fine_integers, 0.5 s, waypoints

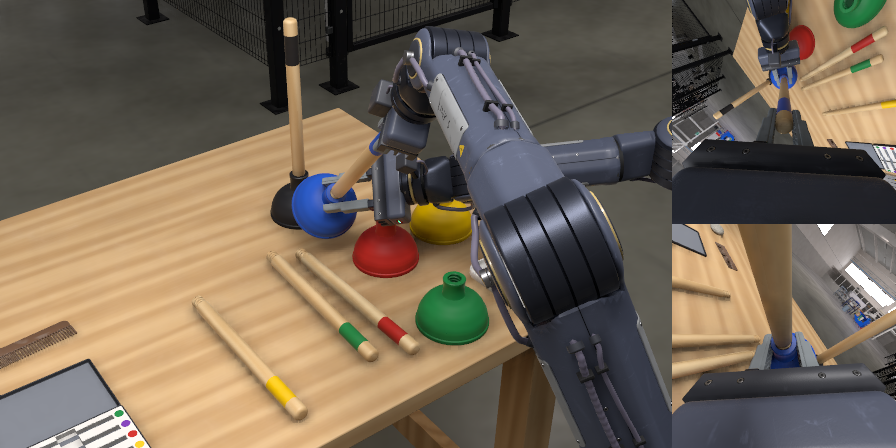R 743 -46 129, 81 53 -24, 53 -51 68, 31. L 567 27 327, 63 -28 -72, -36 72 -60, 21. Camera -97 790 869, 59 -59 -56, -72 -69 -3
74279,-4618,12909,18631,14862,18600,3146,56701,2726,32703,-7595,23707,-6640,2104

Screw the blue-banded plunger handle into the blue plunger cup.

74305,-4632,12916,18572,14849,18527,2163,56785,2746,32627,5886,23056,-1558,5
